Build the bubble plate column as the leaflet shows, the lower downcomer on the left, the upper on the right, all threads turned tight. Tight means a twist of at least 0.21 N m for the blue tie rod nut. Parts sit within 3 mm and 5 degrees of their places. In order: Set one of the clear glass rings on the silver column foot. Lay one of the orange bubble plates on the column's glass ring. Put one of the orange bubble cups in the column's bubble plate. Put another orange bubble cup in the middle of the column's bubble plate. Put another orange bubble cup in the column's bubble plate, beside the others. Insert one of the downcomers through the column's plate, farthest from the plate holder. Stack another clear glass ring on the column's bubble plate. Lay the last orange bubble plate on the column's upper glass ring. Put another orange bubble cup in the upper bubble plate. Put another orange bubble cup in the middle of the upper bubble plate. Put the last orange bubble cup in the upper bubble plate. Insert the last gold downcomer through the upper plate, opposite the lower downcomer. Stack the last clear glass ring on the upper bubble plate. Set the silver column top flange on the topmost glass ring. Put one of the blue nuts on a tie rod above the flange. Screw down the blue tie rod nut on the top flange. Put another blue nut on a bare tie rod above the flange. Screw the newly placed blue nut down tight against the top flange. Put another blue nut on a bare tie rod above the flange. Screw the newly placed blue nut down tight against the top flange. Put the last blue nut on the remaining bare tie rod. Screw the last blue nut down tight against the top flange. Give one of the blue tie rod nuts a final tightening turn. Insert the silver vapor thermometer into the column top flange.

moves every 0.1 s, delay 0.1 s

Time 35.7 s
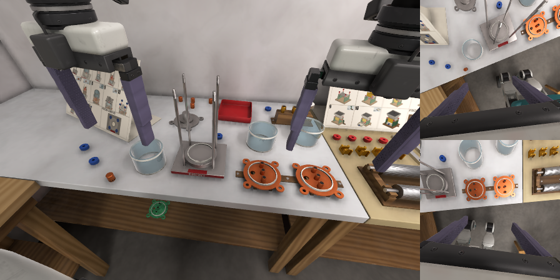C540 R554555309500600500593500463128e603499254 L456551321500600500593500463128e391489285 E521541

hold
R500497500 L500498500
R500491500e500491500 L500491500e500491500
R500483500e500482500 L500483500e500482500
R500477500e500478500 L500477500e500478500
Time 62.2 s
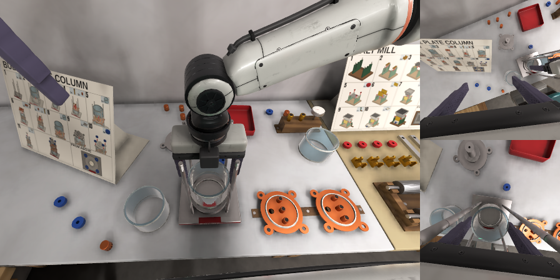C551 R499602305500600500600500503102e569507307 L425544315503599514598500480128e375499252 E496551

R500514500
R500511500
R500509500
R500507500
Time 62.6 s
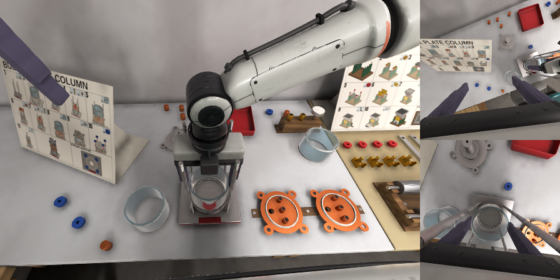C551 R499608305500600500600500503102e568510308 L425544315503599514598500480128e375499252 E496551

hold
hold
R500500500
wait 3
R500500500500500499518
hold
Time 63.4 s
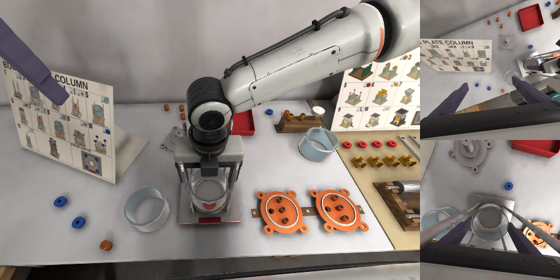C551 R499608305500600500600500503102e568510308 L425544315503599514598500480128e375499252 E496551

R500501500500500500500
hold
hold
hold
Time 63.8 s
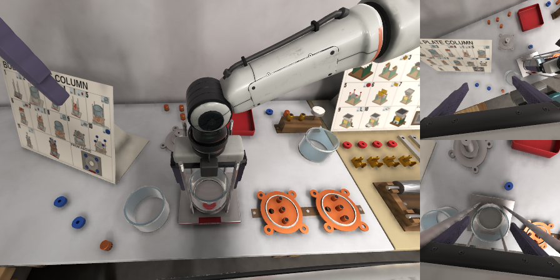C551 R499609305500600500600500503120e568510308 L425544315503599514598500480128e375499252 E496551

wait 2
R500488500
R500475500e504484494
R502462500
R504453500
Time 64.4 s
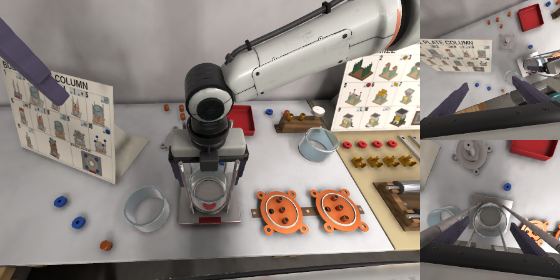C551 R499599305500600500600500503120e570505306 L425544315503599514598500480128e375499252 E496551

R512449499
R521447498
R529448496e533479479
R533451496e535482477
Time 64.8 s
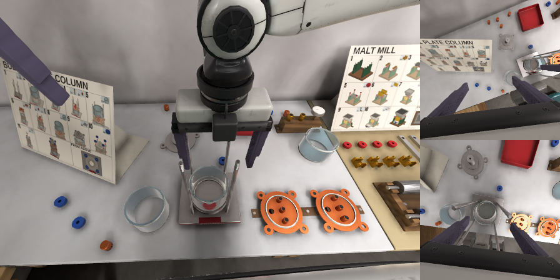C551 R508576304499600500600501503120e582496298 L425544315503599514598500480128e375499252 E496551

R536453496e536488476
R538457496499499499470e535493476
R539470496499497499500e534500479
R540486496500493499500e535508482
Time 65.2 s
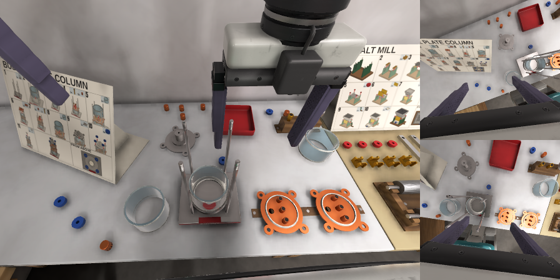C551 R524557302499600500600501505120e598492288 L425544315503599514598500480128e375499252 E496551

R543505496500486499500e537518484
R545520496499481499500e539527483 L500500500
R544530495499476499500
R542535495500473499500
